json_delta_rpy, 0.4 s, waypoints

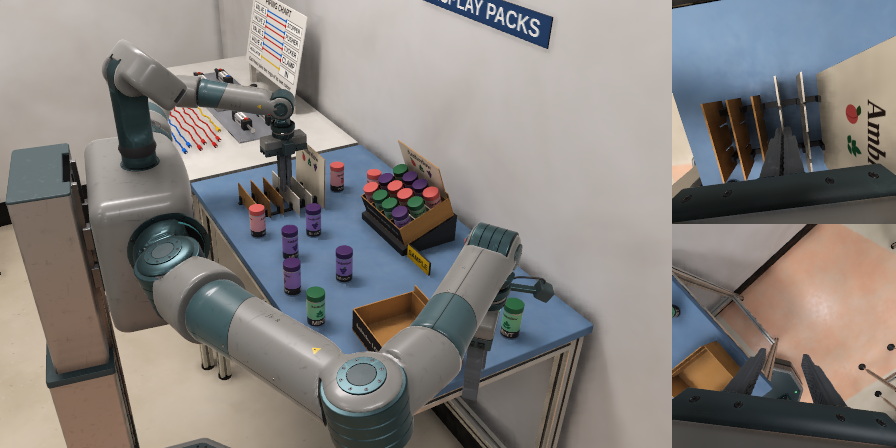R 522 -437 198, 0 0 -100, -63 -77 0, 66. L 469 574 53, 0 0 -100, 99 14 0, 2. Base. Camera 24 -1156 1025, 28 80 -53, 94 -33 0

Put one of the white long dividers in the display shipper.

{"left": {"position": {"x": -0.5, "y": -0.2, "z": 14.5}, "rotation": {"roll": 0.0, "pitch": -0.1, "yaw": 0.0}, "grip": 0.00}, "base": {"forward": 0.1, "left": 0.0, "turn_left": 0.0}}
